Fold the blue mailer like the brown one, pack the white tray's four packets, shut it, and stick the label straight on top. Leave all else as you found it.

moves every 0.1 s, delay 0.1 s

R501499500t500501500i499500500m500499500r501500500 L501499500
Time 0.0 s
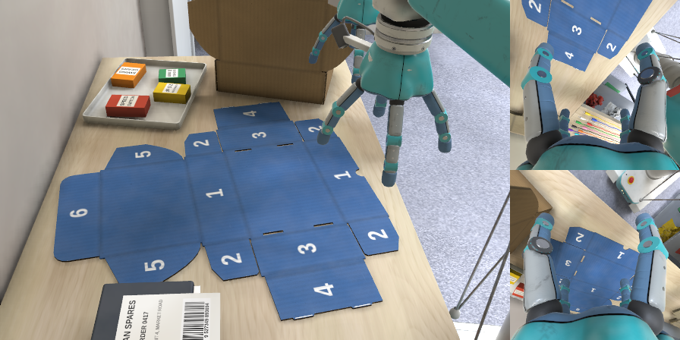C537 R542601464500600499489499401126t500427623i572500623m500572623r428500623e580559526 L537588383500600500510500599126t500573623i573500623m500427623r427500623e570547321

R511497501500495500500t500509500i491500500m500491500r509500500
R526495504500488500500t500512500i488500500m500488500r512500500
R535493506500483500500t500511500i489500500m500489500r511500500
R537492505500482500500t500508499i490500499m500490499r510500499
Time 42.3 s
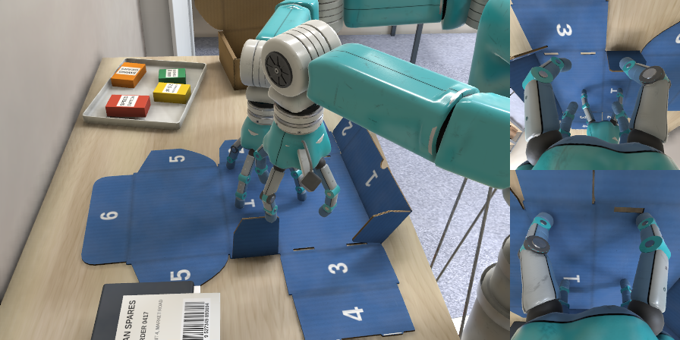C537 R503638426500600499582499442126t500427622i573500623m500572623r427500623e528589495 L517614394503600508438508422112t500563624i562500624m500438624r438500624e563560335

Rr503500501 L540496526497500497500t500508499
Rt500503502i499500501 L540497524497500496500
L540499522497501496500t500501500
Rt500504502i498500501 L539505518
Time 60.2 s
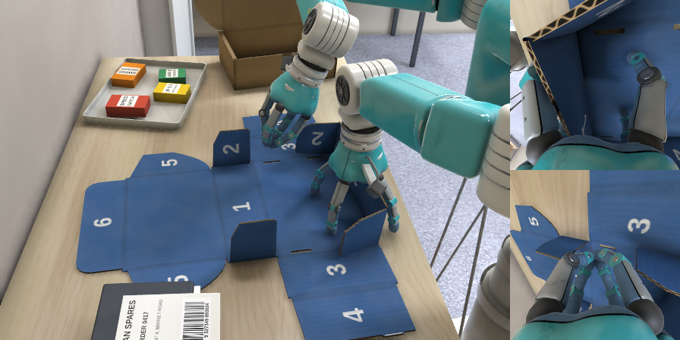C537 R505628442464593495576526441000t500493623i507500624m500506624r493500624e532581517 L536637407503600500438502422126t500567625i574500623m500427623r426500623e560567342

R494499501503500483500t500484499i517500499m500518499r483500499 L500510497503498495500t500509497i501500500
R494499501502500483500t500485501i516500500 L500513496504498494500t500506498
R493499500502501484500t500491500 L500515495504497493500t500504498r501500500
R492499499503501484500 L499517493504497493500t500502499
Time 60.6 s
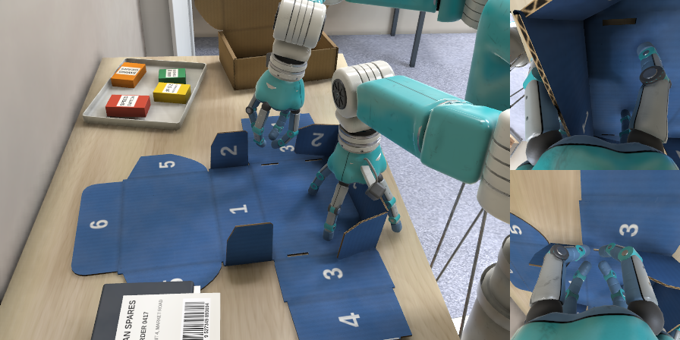C537 R503627443485599497580510442030t500478623i521500623m500521623r479500623e531581512 L536637407505600502440505420126t500575622i575500623m500427623r425500623e560568342

R489499498503500483500 Lt500499500
R487500497503500483500 Li499500500
R486500497503500484500 Lt500497502
R485500497502500486500 Lt500496503r502500500
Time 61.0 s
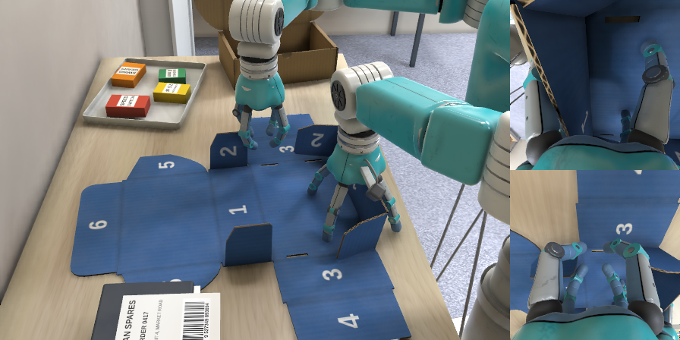C537 R500627442511599502581492441036t500475623i524500623m500524623r476500623e528582503 L536637407505600501441504420126t500577620i574500623m500427623r425500622e560568341

R481501497502500489500 Lt500495503i500500499
R478501496502500492500 Lt500494503
R478500495502500494500 Lt500493504
R480501496501500496500t500505500i495500500m500495500r504500500 Lt500493504
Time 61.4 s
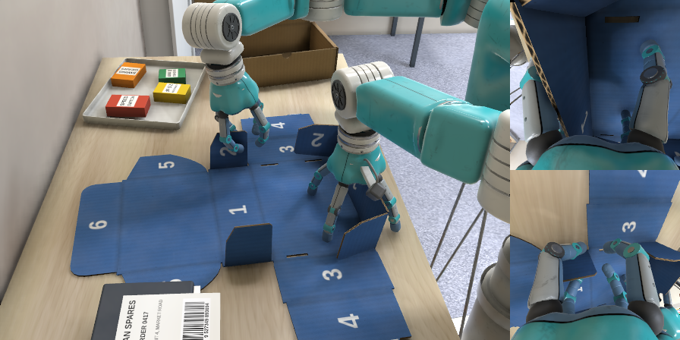C537 R492627441526596504579481441036t500475623i524500623m500524623r476500623e527581490 L536637407505600501441503420126t500577621i573500622m500427623r426500622e560568342

R487501497 Lt500492504r502500501
Rt500505500i495500500m500495500r504500500 Lt500492503
Rt500505500i495500500m500495500r504500500 Lt500492503
Rt500505500i495500500m500495500r504500500 Lt500491503
